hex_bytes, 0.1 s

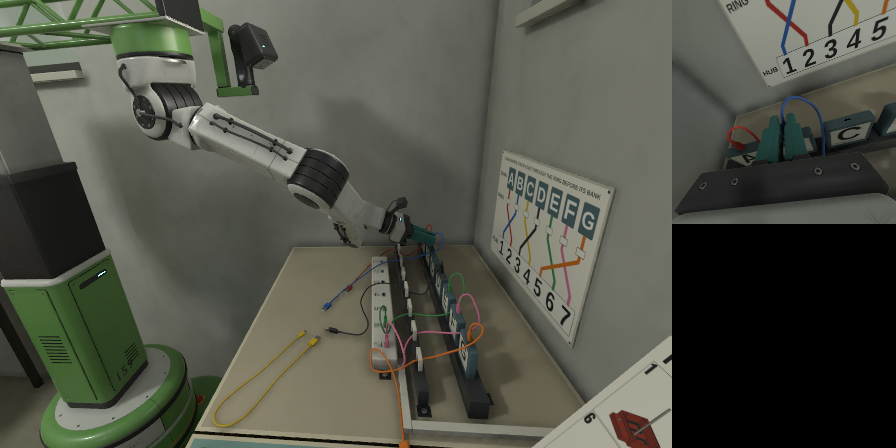R 258 390 849, 92 39 -4, -12 18 -98, 10. Base. Camera 514, -2 36 93, 100 6 0

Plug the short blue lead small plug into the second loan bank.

800800800800800800FFF800800800
